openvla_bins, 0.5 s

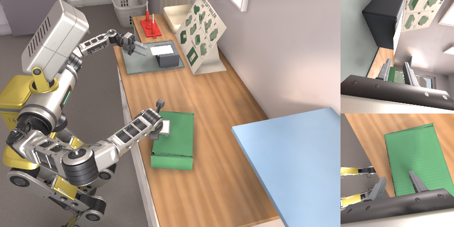R -51 77 1229, 6 27 96, 100 4 -8, 63. L -137 -335 1648, 87 43 -23, 10 -63 -77, 33. Base. Camera 1817, 2 -71 -70

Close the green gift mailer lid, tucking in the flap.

130 130 127 128 124 131 144 111 100 167 103 117 125 88 128 128 128
